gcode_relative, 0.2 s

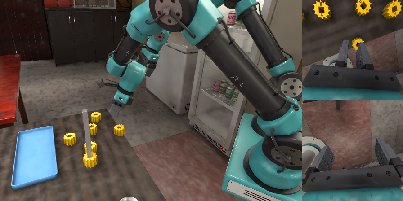R 661 -80 255, 37 10 -93, 80 -55 26, 94. L 638 190 148, 37 18 -91, 43 -90 -1, 21. Camera 156 800 602, 40 -79 -46, -88 -48 5

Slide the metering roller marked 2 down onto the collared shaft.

T1 G91 G1 X0.0 Y0.1 Z0.0
T2 G91 G1 X-9.1 Y-25.6 Z-24.3 A0.0 B-0.1 C-0.6 S56.4
